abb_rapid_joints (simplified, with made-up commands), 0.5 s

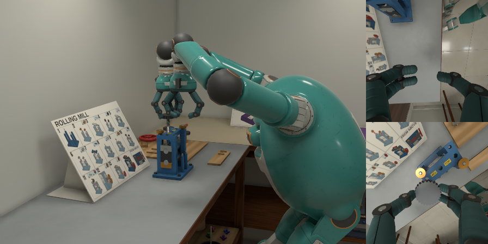R joints 137 41 -79 83 -66 96 37, 483 13 1048, 0 0 -100, -79 -61 0, 42, tips 0 -29 145, 12 30 146, -12 30 146. L joints 125 79 -63 114 -61 107 -133, 411 211 1076, 0 1 -100, -93 36 1, 34, tips 0 26 130, 12 -25 130, -12 -25 130. Torso joints 392. Base. Camera 313 1592 1369, 7 -97 -22, -100 -7 -1
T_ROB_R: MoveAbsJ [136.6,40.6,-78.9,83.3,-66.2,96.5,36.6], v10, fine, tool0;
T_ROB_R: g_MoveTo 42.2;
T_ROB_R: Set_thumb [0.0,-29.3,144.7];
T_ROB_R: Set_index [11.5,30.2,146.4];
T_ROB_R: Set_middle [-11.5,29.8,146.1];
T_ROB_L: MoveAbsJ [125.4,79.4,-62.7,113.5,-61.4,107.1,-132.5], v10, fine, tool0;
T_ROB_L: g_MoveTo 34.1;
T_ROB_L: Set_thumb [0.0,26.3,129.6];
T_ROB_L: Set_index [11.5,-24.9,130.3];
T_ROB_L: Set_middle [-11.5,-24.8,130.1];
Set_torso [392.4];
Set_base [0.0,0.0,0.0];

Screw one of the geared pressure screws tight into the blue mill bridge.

T_ROB_R: MoveAbsJ [135.5,41.1,-79.3,83.8,-67.0,95.8,36.0], v30, fine, tool0;
T_ROB_R: g_MoveTo 27.2;
T_ROB_R: Set_thumb [0.0,-8.8,138.0];
T_ROB_R: Set_index [11.5,11.6,141.5];
T_ROB_R: Set_middle [-11.5,12.2,141.3];
T_ROB_L: g_MoveTo 34.4;
T_ROB_L: Set_thumb [0.0,26.2,129.6];
T_ROB_L: Set_index [11.5,-25.3,130.2];
T_ROB_L: Set_middle [-11.5,-25.0,130.1];
Set_base [-0.1,0.1,0.0];
